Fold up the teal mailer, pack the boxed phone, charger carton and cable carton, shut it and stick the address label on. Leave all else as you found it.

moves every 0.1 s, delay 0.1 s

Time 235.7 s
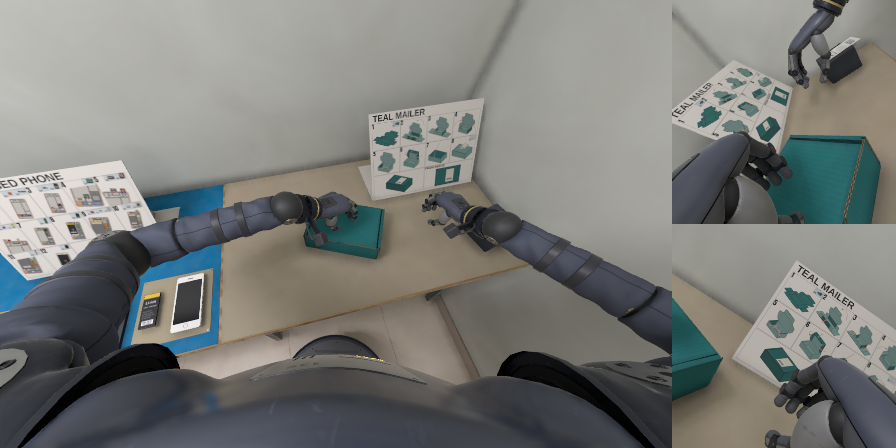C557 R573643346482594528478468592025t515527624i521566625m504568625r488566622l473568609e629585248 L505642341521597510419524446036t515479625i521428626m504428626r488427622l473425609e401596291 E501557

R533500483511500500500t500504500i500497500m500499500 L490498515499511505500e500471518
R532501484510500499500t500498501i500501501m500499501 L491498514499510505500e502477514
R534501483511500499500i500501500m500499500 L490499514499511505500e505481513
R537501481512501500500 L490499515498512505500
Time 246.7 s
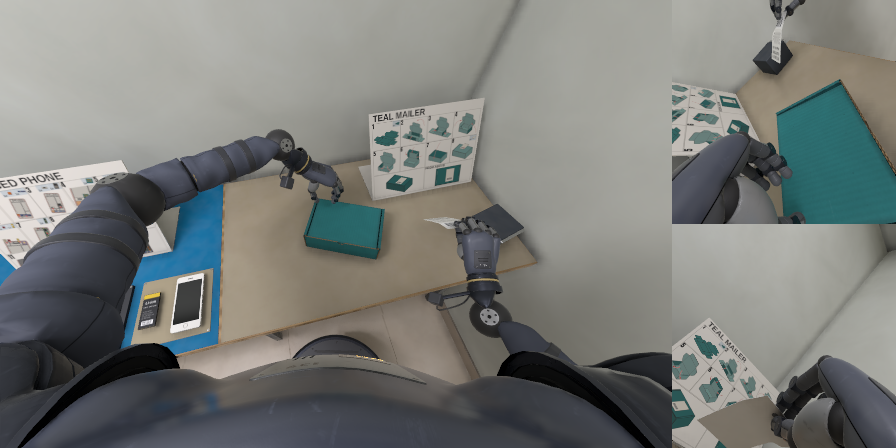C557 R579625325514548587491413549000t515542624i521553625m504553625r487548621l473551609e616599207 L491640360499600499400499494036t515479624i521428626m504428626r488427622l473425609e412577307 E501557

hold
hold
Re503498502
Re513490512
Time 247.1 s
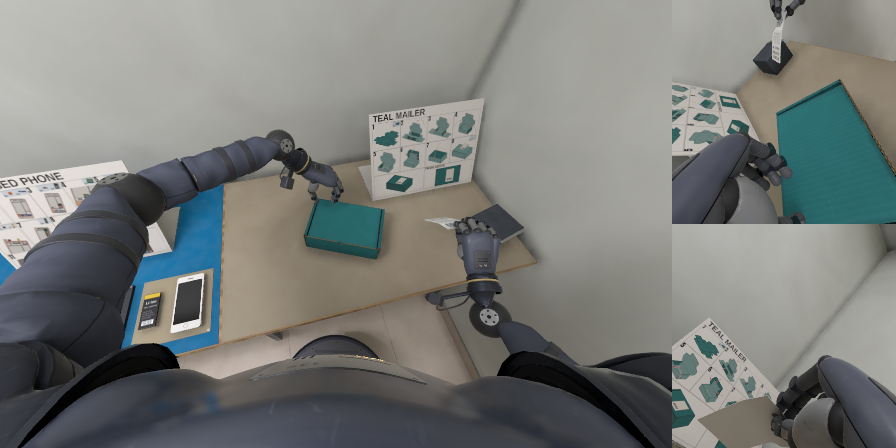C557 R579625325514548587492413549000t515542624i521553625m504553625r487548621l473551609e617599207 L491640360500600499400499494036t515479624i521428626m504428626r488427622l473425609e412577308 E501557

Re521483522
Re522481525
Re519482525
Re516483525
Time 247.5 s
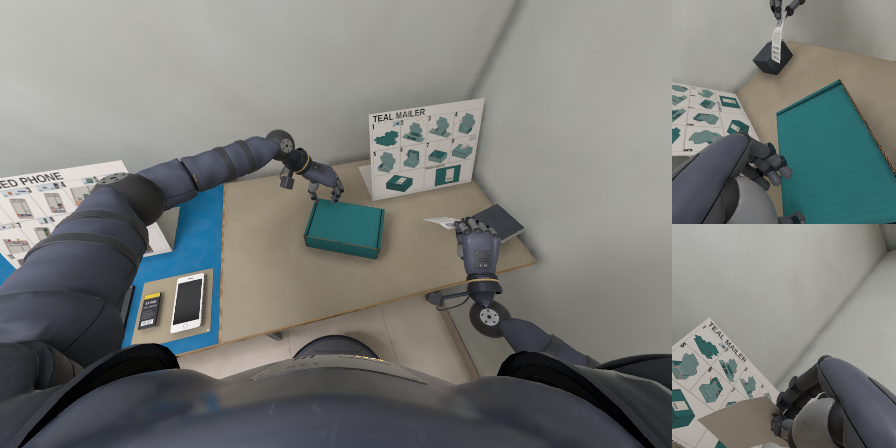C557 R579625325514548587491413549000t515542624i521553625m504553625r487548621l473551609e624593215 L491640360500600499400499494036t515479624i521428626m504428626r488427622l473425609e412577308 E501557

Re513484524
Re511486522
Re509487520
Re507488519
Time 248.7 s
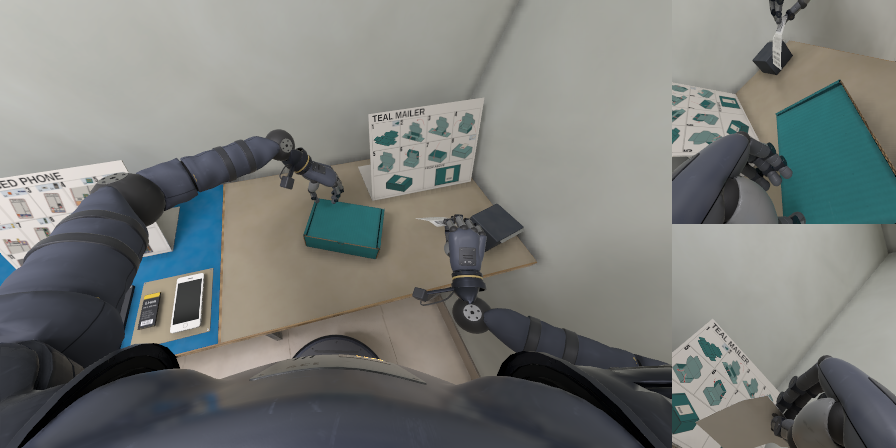C557 R570626328519548586494413550000t515542624i521553625m504553625r487548621l473551609e625595232 L491640360499600499400499494036t515479624i521428626m504428626r488427622l473425609e411577308 E501557

R447500514500509499500e444554515
R448501513500508499500e440546517
R448502514500508500500e437539519
R447502514500509500500e435532520
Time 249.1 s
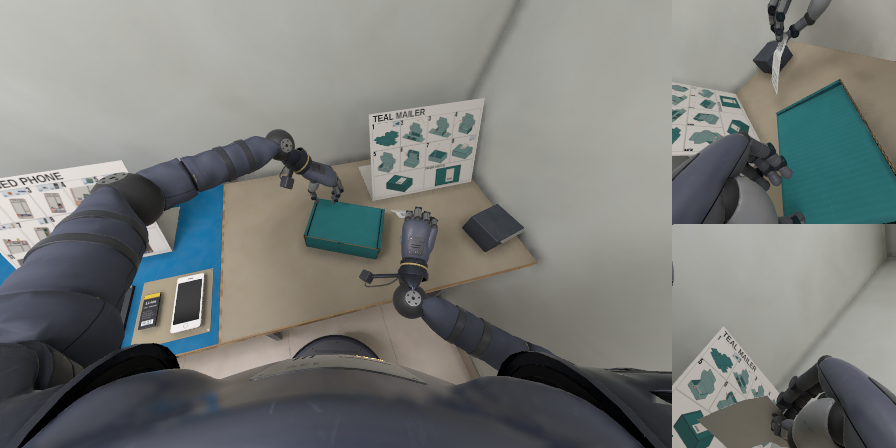C557 R550626333530548583499413550000t515542624i521553625m504553625r487548621l473551609e601619238 L491640360499600500400499494036t515479624i521428626m504428626r488427622l473425609e412577308 E501557

R447501514500509500500e434523521
R447501514500508500500
R447501513500508500500
R452500512500508500500
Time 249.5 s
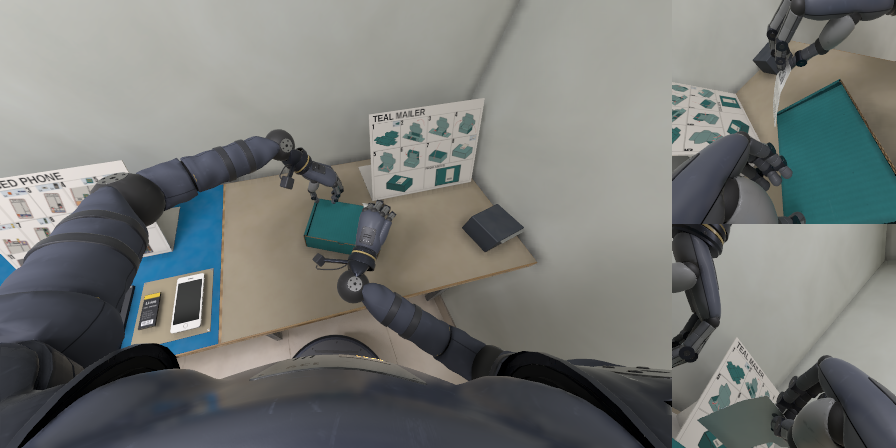C557 R524627340542547577506413550000t515542624i521553625m504553625r487548621l473551609e572630247 L491640360499600499400499494036t515479624i521428626m504428626r488427622l473425609e412577308 E501557

R470500508
R490500503500501500500
hold
hold
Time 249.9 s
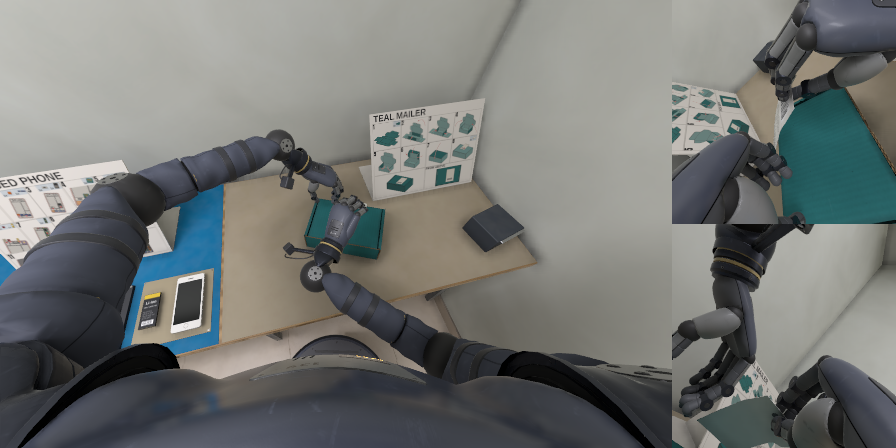C557 R511627343549547574510413549000t515542624i521553625m504553625r487548621l473551609e555631252 L491640360500600499400500494036t515479624i521428626m504428626r488427622l473425609e412577307 E501557

hold
hold
R500510500
R500519499e502500501
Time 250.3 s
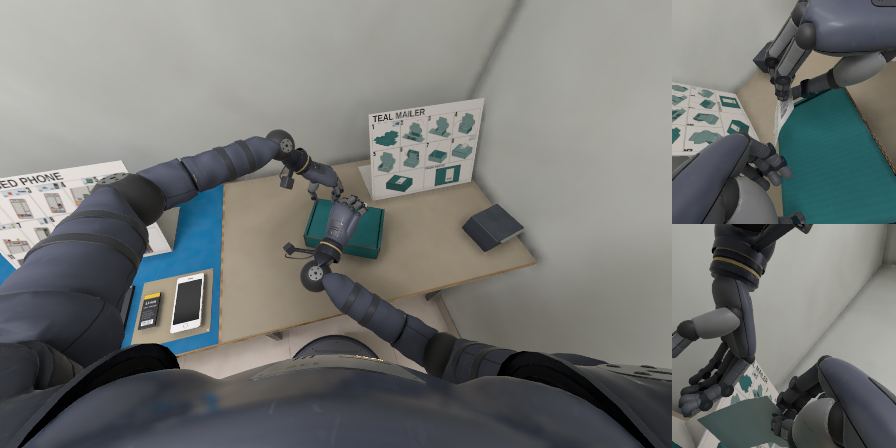C557 R511627343548547574510413549000t515542624i521553625m504553625r487548621l473551609e554631252 L491640360500600499400499494036t515479624i521428626m504428626r488427622l473425609e412577308 E501557

R500521497
R499519495 L503500499
R498518492 L518502495
R498516491t501509497i500494498m500495497 L534504491e519500507
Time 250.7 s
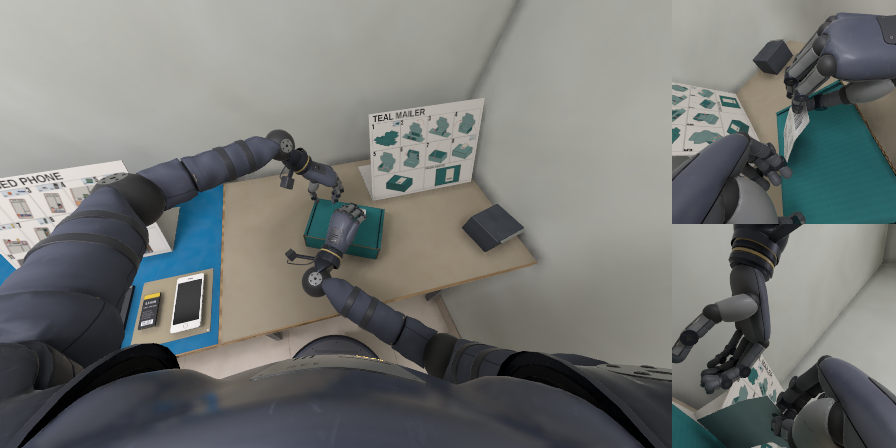C557 R511635342548547574510413549000t515542624i521553625m504553625r487548621l473551609e554631251 L491640360499600499400499494036t515479624i521428626m504428626r488427622l473425609e412577308 E501557

R499516491 L542505489e525500509
R500517491 L541505490e525502507
R499517492 L532509492e521505504
R498516493 L520513494
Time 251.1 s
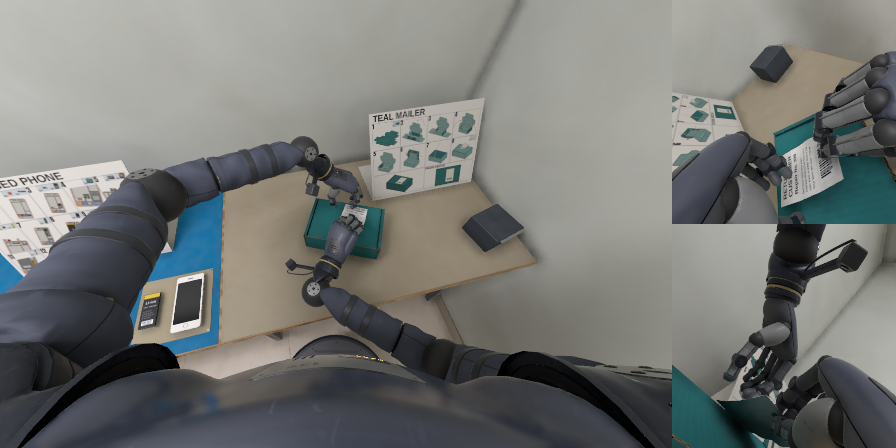C557 R510642338548547574510413549000t515542624i521554625m504552624r487548621l473551609e554632249 L506642356499600499400499494036t515479624i521428626m504428626r488427622l473425609e422578311 E501557

R498509495 L510517497
R499503498 L505519498
L503513498
hold
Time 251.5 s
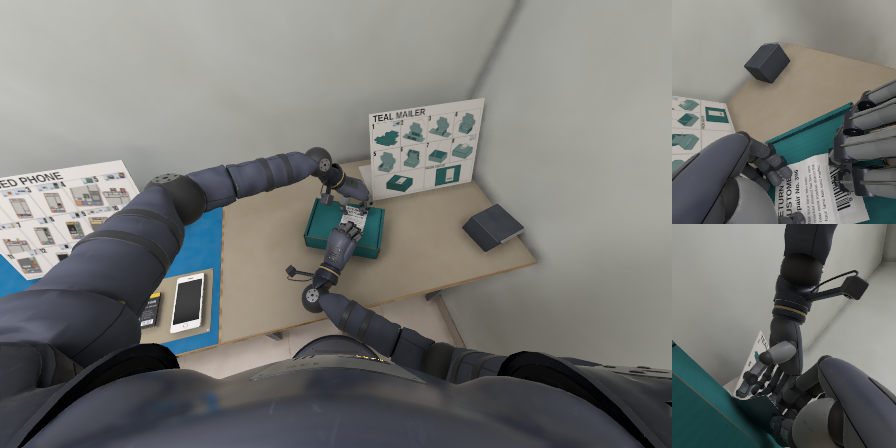C557 R510647336548547574510413549000t515542624i521554625m504552624r487548621l473551609e553632247 L514649354499600499400499494036t515479624i521428626m504428626r488427622l473425609e428581311 E501557

Lm500499500
Lt500499500
hold
hold
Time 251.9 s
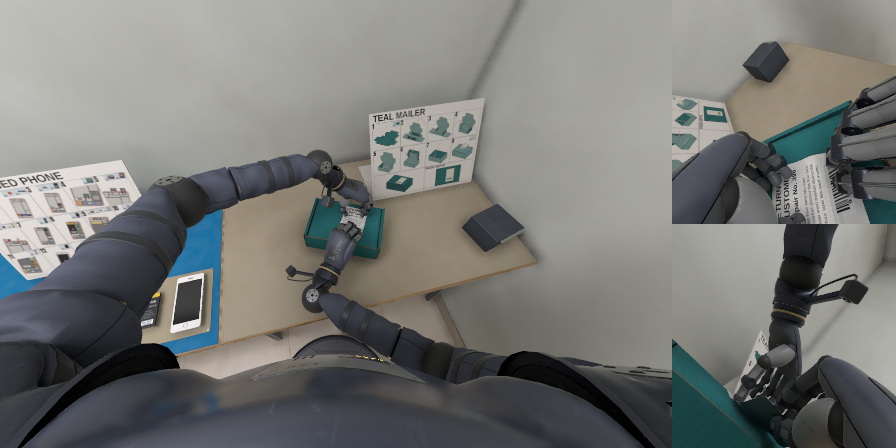C557 R510647336548547574510413549000t515542624i521553625m504553624r487548621l473551609e553632247 L514650354499600500400499494037t515480624i521428626m504428625r488427622l473425609e428582311 E501557

Lt500498500m500499500
R501500500
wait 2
Rt500510496m500496498 L500502500t499498500
L500503500
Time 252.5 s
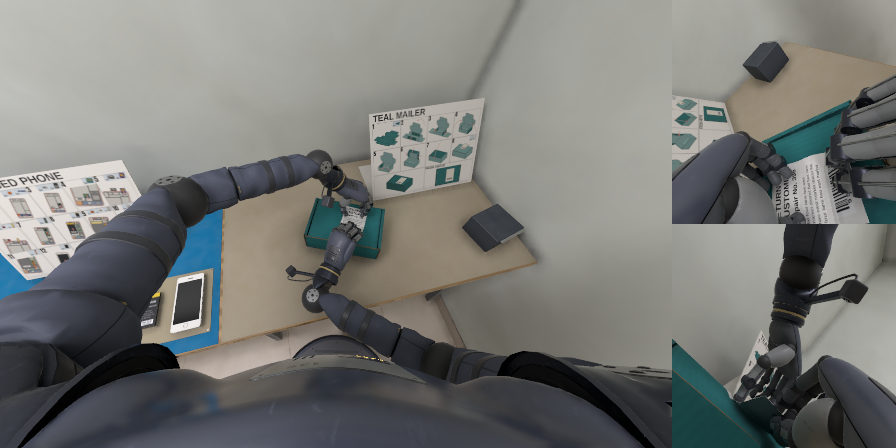C557 R510647336548547574510413549000t515542624i521553625m504553624r487548621l473551609e553632247 L514650354499600500400499494037t515479624i521428626m504427625r488427622l473425609e428582311 E501557

L500504500
hold
L499505499
hold
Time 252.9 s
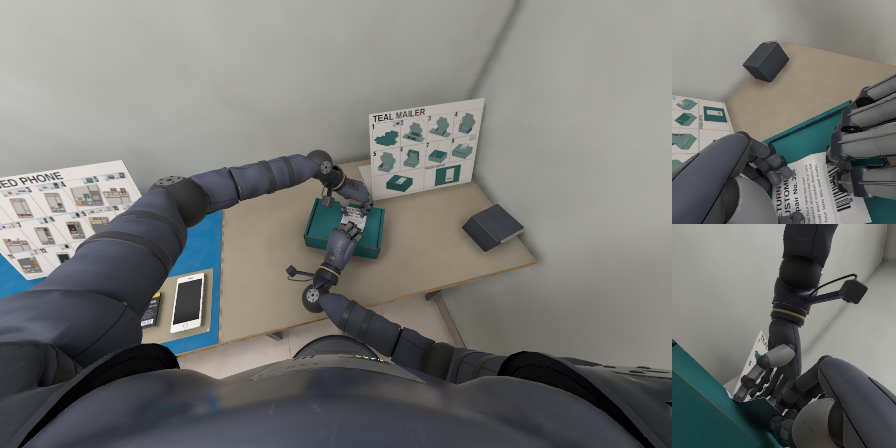C557 R510647336548547574510413549000t515542624i521553625m504553624r487548621l473551609e553632248 L514650354499600500400499494036t515479624i521428626m504427625r488427622l473425609e429582311 E501557

Lm500500501
Lt500499500
hold
hold
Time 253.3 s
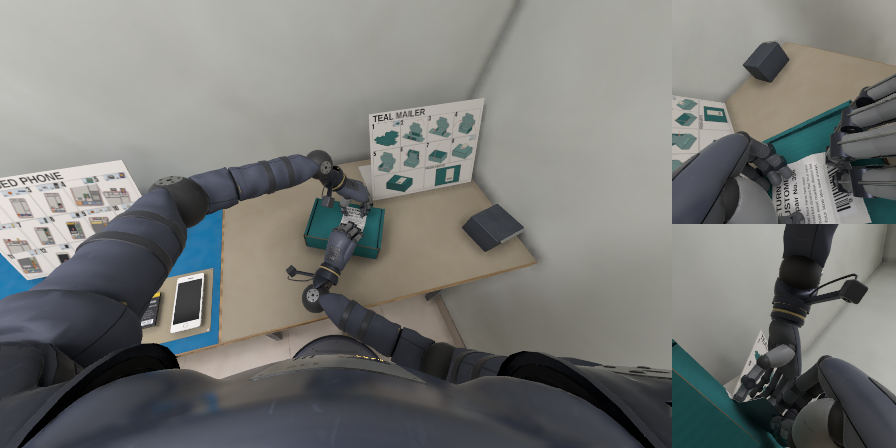C557 R510647336548547574510413549000t515542624i521553625m504553624r487548621l473551609e553632248 L514650354500600500400499494036t515479624i521428626m504428625r488427622l473425609e428582311 E501557

Rt500505498i500497499m500498499 L499506500500500500500
Rt501500500i500499500m500499500 Lt500499500
Rt500499500i500502500m500502500r500502500l500502500 Lm500499500
Rt500497500i500503500m500503500r500503500l500503500
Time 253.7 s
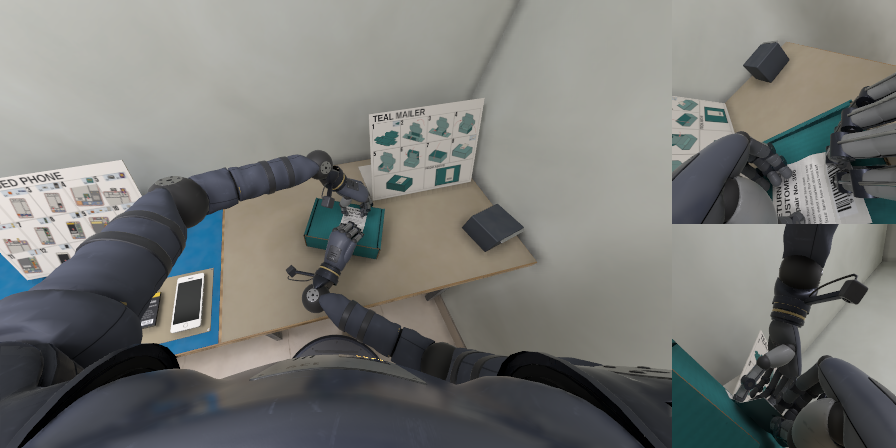C557 R510647336548547574510413549000t515541624i521553625m504553625r487548621l473551609e553632248 L515650354500600500400500494036t515479624i521428626m504428625r488427622l473425609e428582311 E501557

Rt499497500i500505500m500504500r500505500l500505500
Rt499492500i500508500m500508500r500512500l500509500
Rt499492500r500512501l500508500
Rt499492500m500505501l500508500
